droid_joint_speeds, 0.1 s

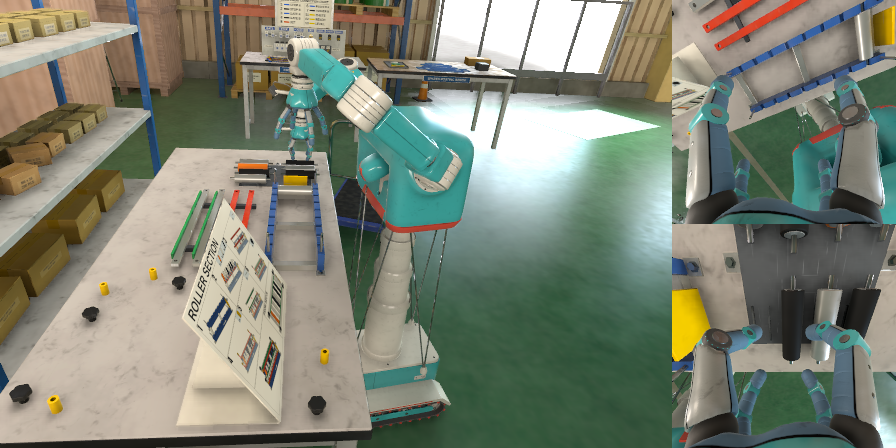R joints 116 108 -121 136 -83 73 9, 295 -399 962, 1 1 -100, -82 -57 -1, 65, tips 0 -40 123, 39 0 123, 0 39 123, -39 0 123. L joints 123 45 -76 91 -54 99 -2, 377 69 1207, 0 0 -100, 21 -98 0, 126, tips 0 73 123, 73 0 123, 0 -73 123, -73 0 123. Torso joints 424. Base. Camera 586 1228 1586, -24 -84 -49, -97 24 6

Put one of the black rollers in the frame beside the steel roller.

[-0.28, -0.08, -0.13, -0.02, -0.28, -0.32, 0.04, 0.48, 0.000, 0.000, 0.000, 0.000, 0.000, 0.000, 0.000, 0.000, 0.000, 0.000, 0.000, 0.000, 0.00, 0.01, 0.00, 0.02, 0.00, 0.00, 0.01, 0.00, 0.000, 0.000, 0.000, 0.000, 0.000, 0.000, 0.000, 0.000, 0.000, 0.000, 0.000, 0.000, 0.000, 0.000, 0.000, 0.00]
